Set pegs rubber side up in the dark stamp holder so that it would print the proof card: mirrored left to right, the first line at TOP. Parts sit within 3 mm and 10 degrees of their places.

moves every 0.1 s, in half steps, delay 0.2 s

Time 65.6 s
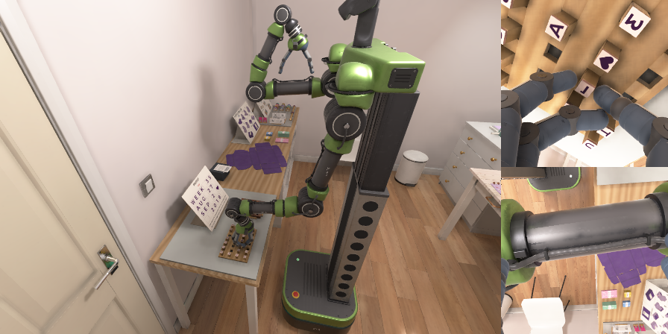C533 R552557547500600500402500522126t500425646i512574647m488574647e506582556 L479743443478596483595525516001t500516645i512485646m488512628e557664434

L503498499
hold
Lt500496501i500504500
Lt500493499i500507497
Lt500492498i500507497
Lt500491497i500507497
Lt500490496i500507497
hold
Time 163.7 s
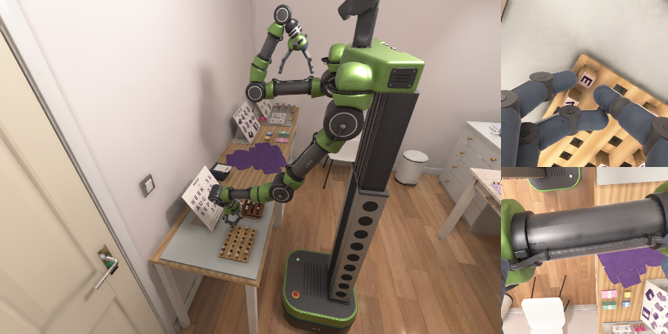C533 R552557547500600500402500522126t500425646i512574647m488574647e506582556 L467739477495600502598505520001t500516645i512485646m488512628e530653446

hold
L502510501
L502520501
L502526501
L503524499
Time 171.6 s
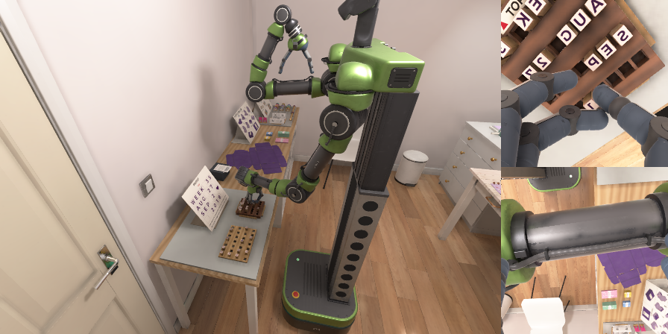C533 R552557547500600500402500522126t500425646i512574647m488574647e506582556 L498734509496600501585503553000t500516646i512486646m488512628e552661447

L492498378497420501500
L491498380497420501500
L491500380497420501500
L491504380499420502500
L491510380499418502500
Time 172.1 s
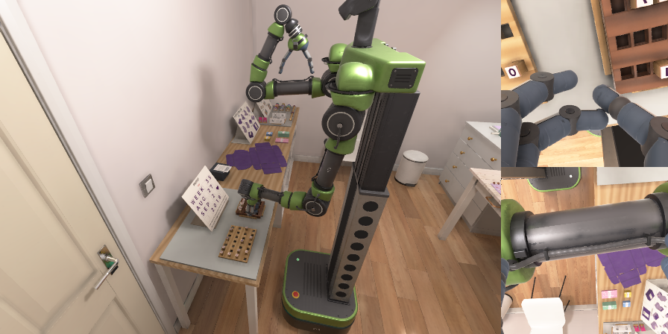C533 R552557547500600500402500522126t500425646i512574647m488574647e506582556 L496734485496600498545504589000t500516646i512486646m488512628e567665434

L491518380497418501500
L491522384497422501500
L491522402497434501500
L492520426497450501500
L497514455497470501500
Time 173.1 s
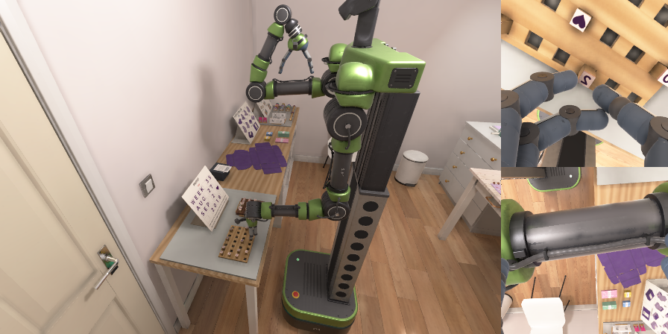C533 R552557547500600500402500522126t500425646i512574647m488574647e506582556 L493739456499600495480505598000t500516646i512486646m488512628e582665430

L501522498
L501528498
L502526501
hold
L502508501
hold
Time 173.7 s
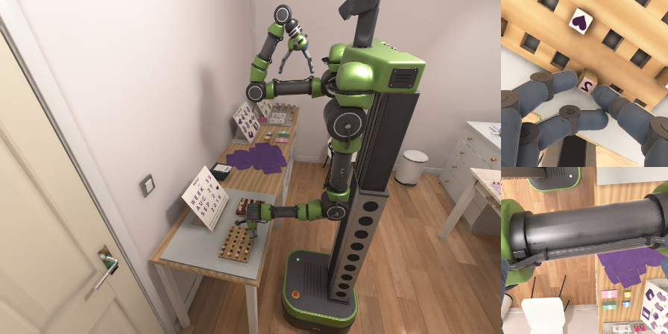C533 R552557547500600500402500522126t500425646i512574647m488574647e506582556 L493743456499600494480505598000t500516646i512486646m488512628e581665430

hold
hold
Lt500493499i500505500
Lt500492497i500507497
Lt500491497i500507497
Lt500491496i500507497
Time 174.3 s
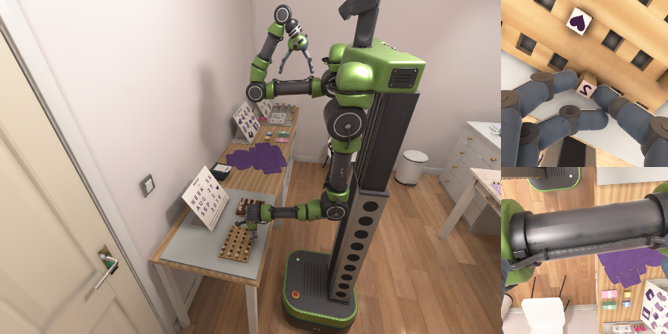C533 R552557547500600500402500522126t500425646i512574647m488574647e506582556 L493744456499600495480505598000t500514646i512487646m488511628e580665430

Lt500490496i500507497
hold
hold
hold
hold
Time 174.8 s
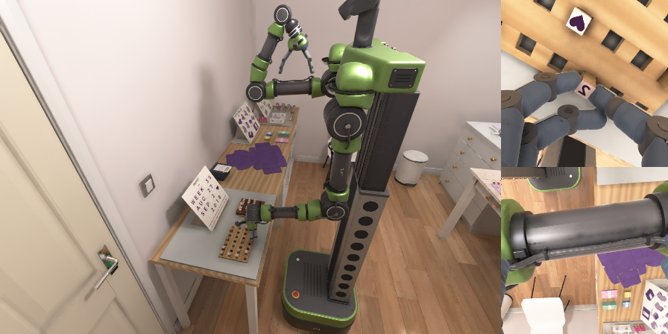C533 R552557547500600500402500522126t500425646i512574647m488574647e506582556 L493744456499600495480505598000t500512645i512488645m488510629e580665430

L503492499
L503484499
L503472499
L501462498
L503456499
L501454503
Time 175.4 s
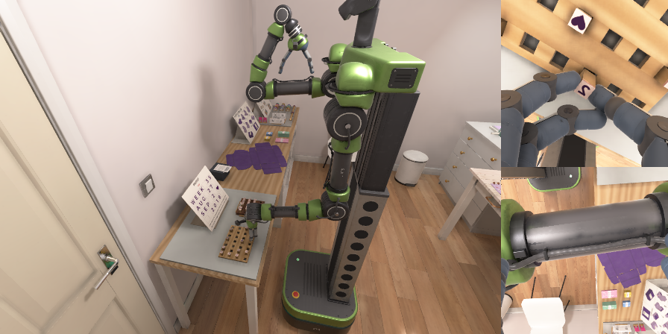C533 R552557547500600500402500522126t500425646i512574647m488574647e506582556 L493740456499600495480505598000t500511645i512488645m488510629e581665430

L504462518
L504470540500498500500
L507478576
L507482606500496500500
L510488630500496500500
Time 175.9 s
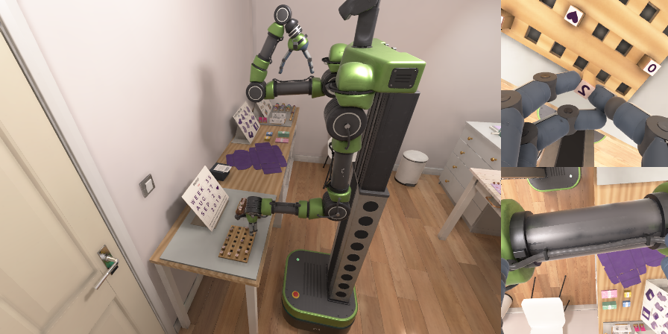C533 R552557547500600500402500522126t500425646i512574647m488574647e506582556 L494733461499600494480505598000t500511645i512488645m488510629e582665429

L512492640502494501500
L513496643
L513502643502494501500
L512504644
L512508640500496500500
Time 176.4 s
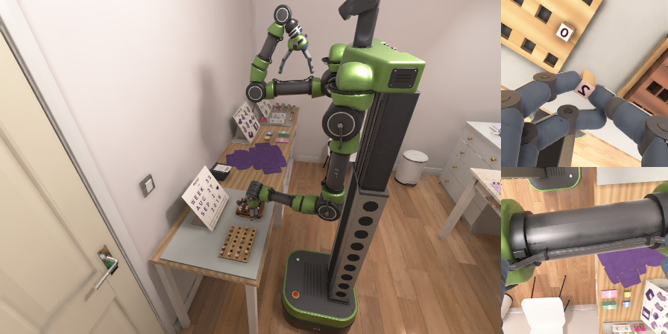C533 R552557547500600500402500522126t500425646i512574647m488574647e506582556 L495732488499600494477506597000t500511645i512488645m488510629e574665431

L510508618502496501500
L510506589
L506504553
hold
hold
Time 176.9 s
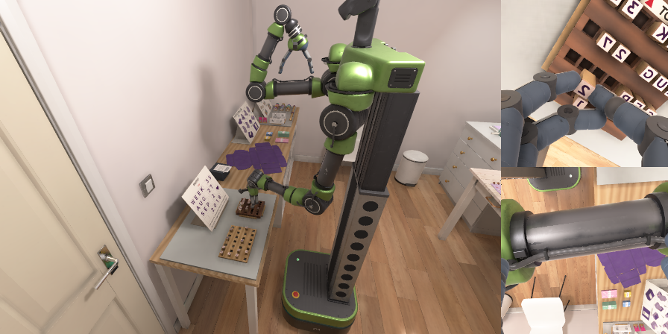C533 R552557547500600500402500522126t500425646i512574647m488574647e506582556 L496734510499600494474506596000t500511645i512488645m488510629e565665439

hold
hold
hold
L503508499499500502500
L504514502
L504520502498498504500
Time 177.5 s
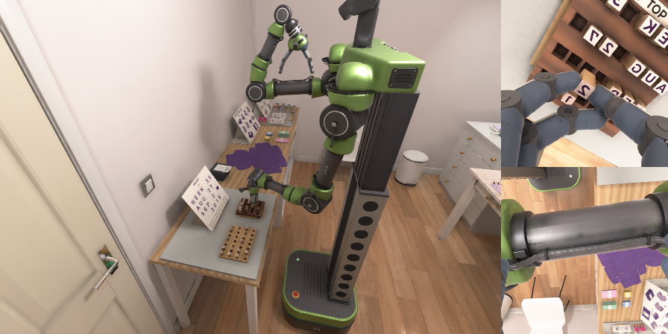C533 R552557547500600500402500522126t500425646i512574647m488574647e506582556 L496734511499600494474505596000t500511645i512488645m488510629e565665439

L502522501
L503520499
L501518498500500500500
L501514498
L501510498
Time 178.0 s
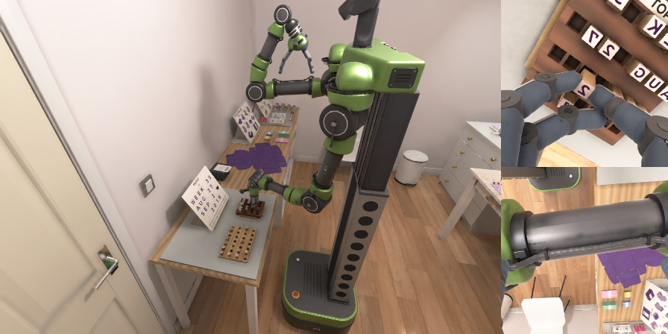C533 R552557547500600500402500522126t500425646i512574647m488574647e506582556 L496738511497600493473506596000t500511645i512488645m488510629e564664440

L503510499
L503508499
L503506499
hold
hold
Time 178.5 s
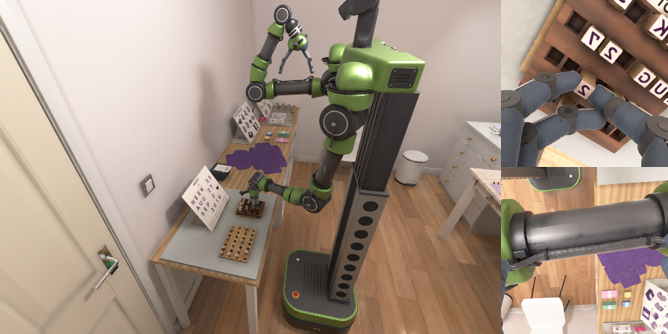C533 R552557547500600500402500522126t500425646i512574647m488574647e506582556 L496740511498600493473506596000t500511645i512488645m488510629e564664440

hold
Lt500504500i500496500
Li500497499
Lt500504499i500497499
Lt500501500i500497500
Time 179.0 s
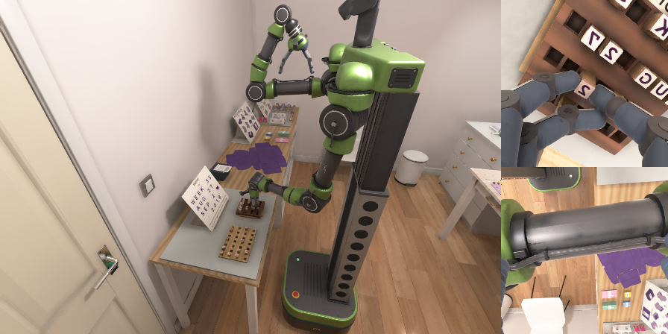C533 R552557547500600500402500522126t500425646i512574647m488574647e506582556 L496741511497600493473506596000t500514645i512486645m488511628e564664440

Li500499501
Li500501501
Li500502501
Li500501501
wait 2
L501492498
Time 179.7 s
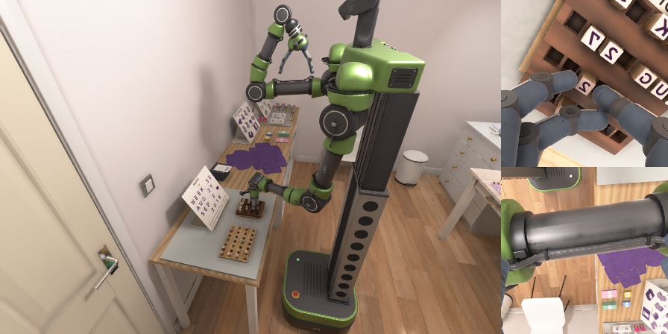C533 R552557547500600500402500522126t500425646i512574647m488574647e506582556 L496741511497600493473506596000t500516645i512485646m488512628e564664440

L501482498
L501472498
L500468496
L497470480
L491476457499502497500
L480482417498502495500
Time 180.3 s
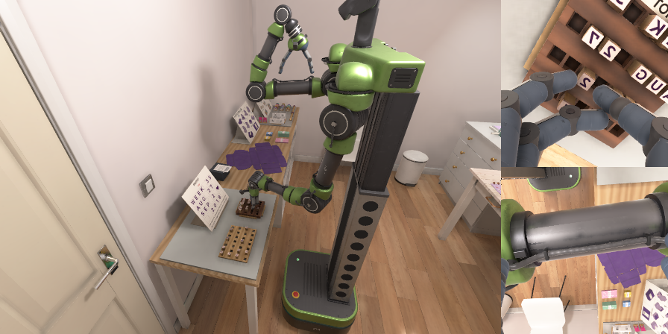C533 R552557547500600500402500522126t500425646i512574647m488574647e506582556 L496736510497600493473506596000t500516645i512485646m488512628e565665439

L470486382500504491500
L462490358498504490500
L461494348498506490500
L461502343498506490500
L461510343498506490500
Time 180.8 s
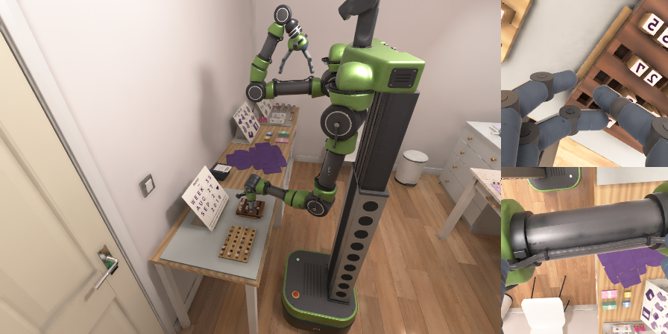C533 R552557547500600500402500522126t500425646i512574647m488574647e506582556 L491734492502600493476507597000t500516645i512485646m488512628e568665434

L461518343498504490500
L461524348498504490500
L468524372498504492500
L475520403497504494500
L486514441
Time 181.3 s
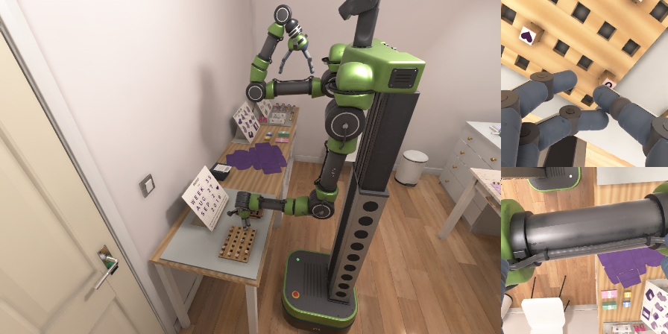C533 R552557547500600500402500522126t500425646i512574647m488574647e506582556 L484736462508599493479508597000t500516645i512485646m488512628e566665432

hold
L499502488
hold
hold
hold
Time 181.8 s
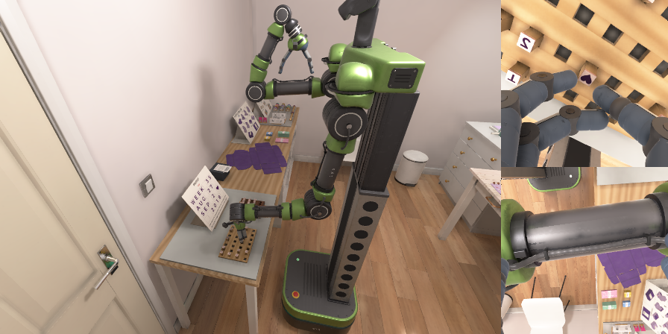C533 R552557547500600500402500522126t500425646i512574647m488574647e506582556 L482739452510599492481510598000t500516645i512485646m488512628e564665432

hold
hold
hold
L502500501
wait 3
L502510501
L503520499
L503526499
L503524499
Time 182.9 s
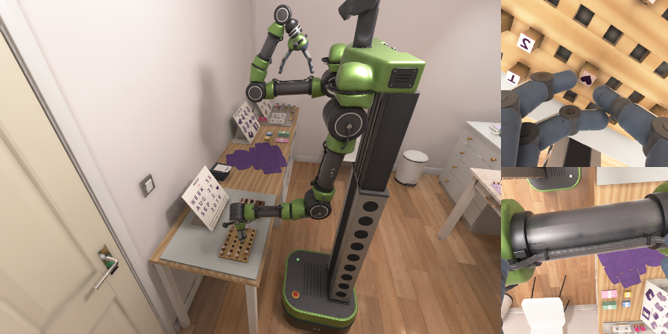C533 R552557547500600500402500522126t500425646i512574647m488574647e506582556 L481739452510599492481510598000t500516645i512485646m488512628e564665432

L500516500
hold
hold
hold
hold
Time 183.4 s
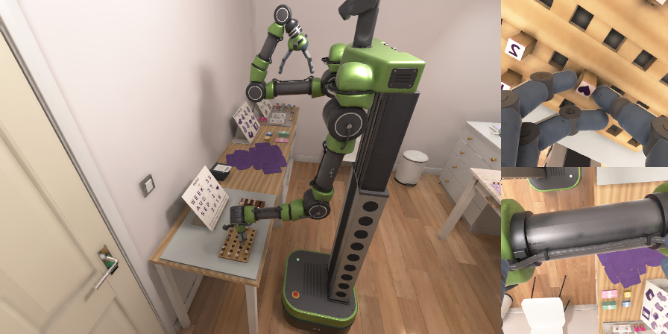C533 R552557547500600500402500522126t500425646i512574647m488574647e506582556 L481743452510599492481510598000t500516645i512485646m488512628e563665432

Lt500493498i500507497
hold
Lt500493498i500507497
Lt500493498i500507497
hold
hold
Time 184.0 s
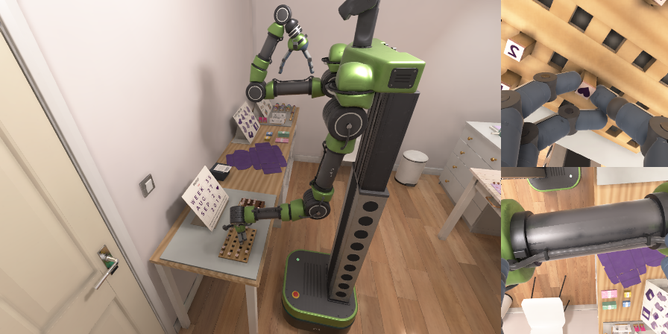C533 R552557547500600500402500522126t500425646i512574647m488574647e506582556 L481743452510599492481510598000t500513645i512489645m488511629e563665432

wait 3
L503492499
L503484499
L503472499
L503462499
L503456499
L502456501500502500500
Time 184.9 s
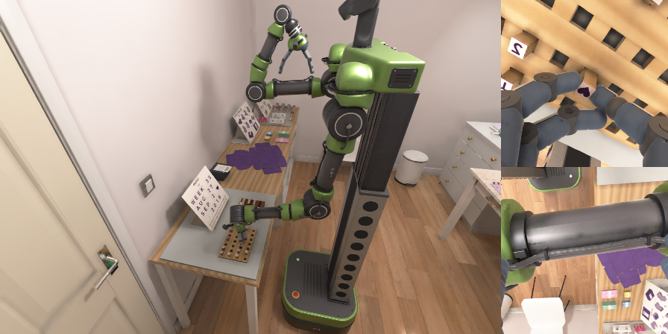C533 R552557547500600500402500522126t500425646i512574647m488574647e506582556 L481741452510599492481510598000t500513645i512489645m488511629e564665432

L503462506500510500500
L505470512501522498500
L508476523501542498500
L512482533500560500500
L513488539500574500500
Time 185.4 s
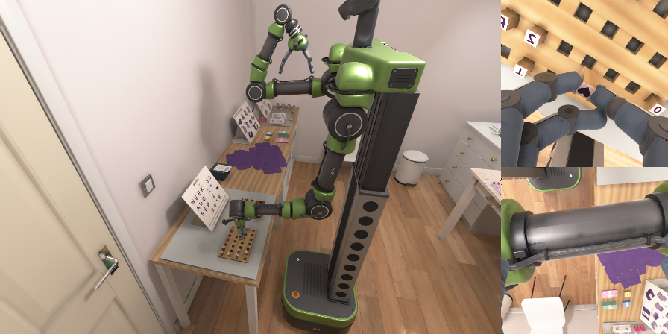C533 R552557547500600500402500522126t500425646i512574647m488574647e506582556 L482734453510599491487510599000t500513645i512489645m488511629e564665432

L513492543500580500500
L513494543501582498500
L515498544501580498500
L513498543500580500500
L513498543500580500500
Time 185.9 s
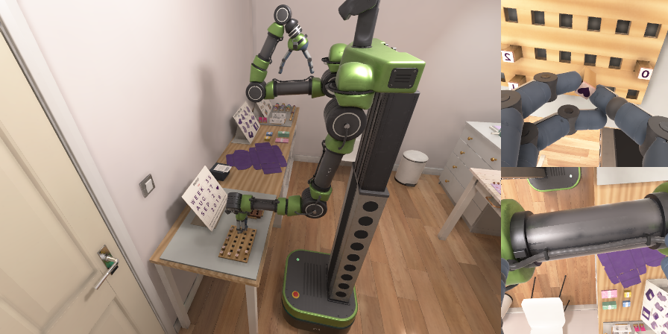C533 R552557547500600500402500522126t500425646i512574647m488574647e506582556 L484732461504599487536510593000t500513645i512489645m488511629e559664434

L514498541500582504500
L516498542502582508500
L519500542504582514500
L519500542505580516500
L518500539504580518500
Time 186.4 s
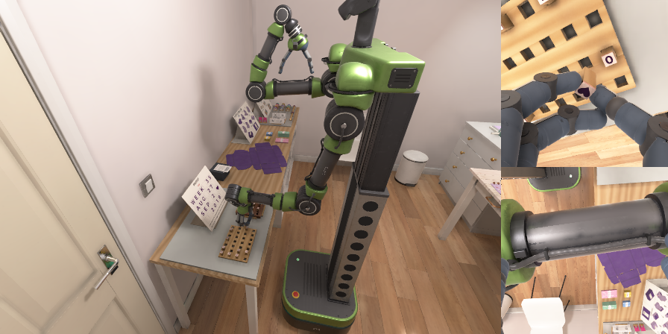C533 R552557547500600500402500522126t500425646i512574647m488574647e506582556 L486732469494599488579512560000t500513645i512489645m488511629e557664437

L517500541501580519500
L515500540500580518500
L516500542498580517500
L514500541496580516500
L513500543496580516500
